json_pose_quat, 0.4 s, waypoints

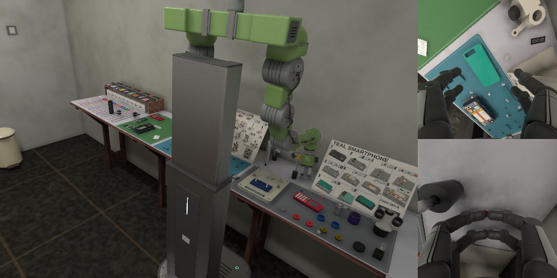R 507 -268 -2, 3 -10 -99, 95 30 0, 2, tips 19 -10 131, 18 8 131, -18 6 129, -18 -6 130. L 364 489 148, 0 0 -100, 81 -58 0, 94, tips 19 55 147, 18 -55 147, -18 -55 146, -18 55 147. Base. Camera -814 -589 807, 70 55 -45, 64 -76 7
{"right": {"position": [0.507, -0.268, -0.002], "rotation": [0.042, 0.589, 0.806, -0.029], "gripper": 0.002, "thumb": [0.019, -0.010, 0.131], "index": [0.018, 0.008, 0.131], "middle": [-0.018, 0.006, 0.129], "ring": [-0.018, -0.006, 0.130]}, "left": {"position": [0.364, 0.489, 0.148], "rotation": [0.001, -0.890, -0.456, 0.002], "gripper": 0.094, "thumb": [0.019, 0.055, 0.147], "index": [0.018, -0.055, 0.147], "middle": [-0.018, -0.055, 0.146], "ring": [-0.018, 0.055, 0.147]}, "base": [0.000, 0.000, 0.000]}

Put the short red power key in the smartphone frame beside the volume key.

{"right": {"position": [0.506, -0.267, 0.022], "gripper": 0.000, "thumb": [0.019, -0.004, 0.128], "index": [0.018, 0.000, 0.127], "middle": [-0.018, 0.000, 0.127], "ring": [-0.018, 0.000, 0.127]}, "left": {"gripper": 0.095, "thumb": [0.019, 0.056, 0.147], "middle": [-0.018, -0.056, 0.146], "ring": [-0.018, 0.056, 0.147]}}
